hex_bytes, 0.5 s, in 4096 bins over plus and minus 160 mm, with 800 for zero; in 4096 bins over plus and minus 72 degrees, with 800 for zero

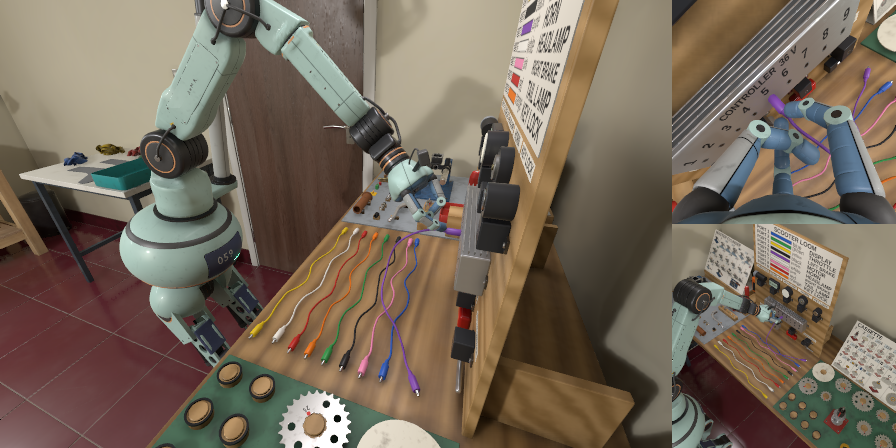R 199 295 517, 51 62 -60, -79 61 -4, 18, tips 0 28 100, 11 2 141, -11 3 141. Base. Camera 1305, -2 48 88, 100 4 0

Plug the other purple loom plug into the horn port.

800800800800800800CFF8008018117F98288368078288367FC801800
